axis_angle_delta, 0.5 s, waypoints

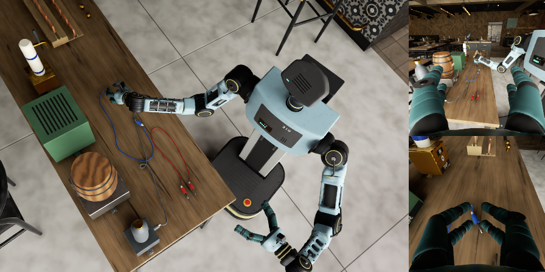R 340 -715 88, -9 -81 -57, -99 11 0, 16, tips 19 -18 130, 19 15 129, -19 15 129, -19 -15 129. L 472 141 406, -15 -99 -7, -99 15 -2, 112, tips 19 66 131, 19 -66 131, -19 -66 131, -19 66 131. Base. Camera 869 61 1683, -37 -17 -91, -64 76 12

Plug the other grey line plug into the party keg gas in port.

right position: -1.3 10.5 0.4; rotation: 0.09 -0.01 -1.00 13.4; gripper: 2.6; thumb: 0.0 -0.4 0.1; index: 0.0 0.6 0.2; middle: 0.0 0.6 0.2; ring: 0.0 -0.6 0.2
left position: 0.0 0.1 0.0; rotation: -0.83 -0.27 0.48 0.1
base: 0.0 0.0 0.0
